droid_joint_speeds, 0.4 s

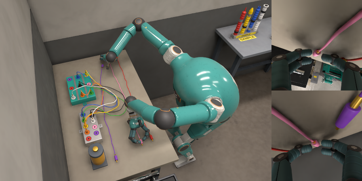R joints 142 96 -125 109 66 -98 62, 471 -554 13, -5 -73 -68, 93 -28 23, 20, tips 0 -19 129, 12 18 130, -12 18 130. L joints 145 42 -114 103 -76 104 -79, 473 189 12, -2 72 -69, -94 -25 -23, 21, tips 0 19 130, 12 -19 130, -12 -18 130. Torso joints 294. Base. Camera 708 741 1162, -22 -61 -76, -94 33 0

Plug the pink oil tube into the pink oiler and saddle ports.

[-0.04, -0.02, -0.01, -0.01, -0.01, 0.04, 0.03, 0.84, 0.000, 0.003, 0.001, 0.000, 0.000, 0.000, 0.000, 0.000, 0.000, -0.03, -0.02, -0.01, -0.02, -0.02, -0.02, 0.00, 0.83, 0.000, 0.000, 0.000, 0.000, 0.000, 0.000, 0.000, 0.000, 0.000, 0.000, 0.000, 0.000, 0.000]
